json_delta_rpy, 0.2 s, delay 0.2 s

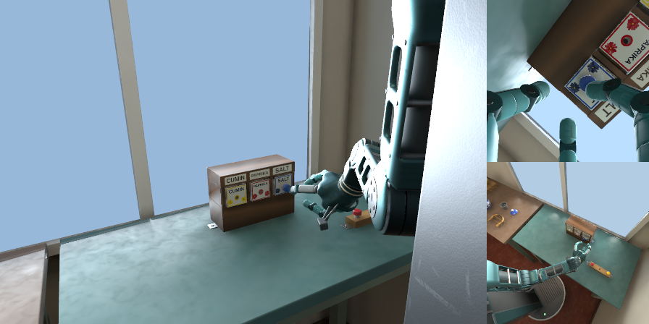R 543 15 89, 82 47 -33, 21 28 94, 42, tips 0 -29 152, 25 15 152, -26 15 152. Base. Camera -251 217 430, 95 -6 -30, -7 -100 -4

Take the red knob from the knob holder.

{"arm": {"position": {"x": -4.5, "y": -29.7, "z": -0.1}, "rotation": {"roll": -7.6, "pitch": 11.3, "yaw": 1.5}}}
